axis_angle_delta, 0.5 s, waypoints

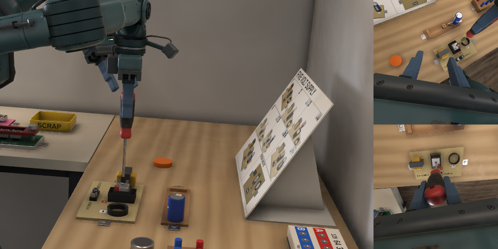R 409 -56 1028, 0 0 -100, 4 -100 0, 32. L 396 105 1049, 46 -46 -76, -71 -70 0, 50. Base. Camera 425 -1329 1346, 8 96 -26, 99 -7 7

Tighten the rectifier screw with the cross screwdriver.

right position: 0.1 -0.1 -0.3; rotation: 0.00 0.01 -1.00 66.9; gripper: 2.0
left position: 0.0 0.0 0.0
base: 0.0 0.0 0.0
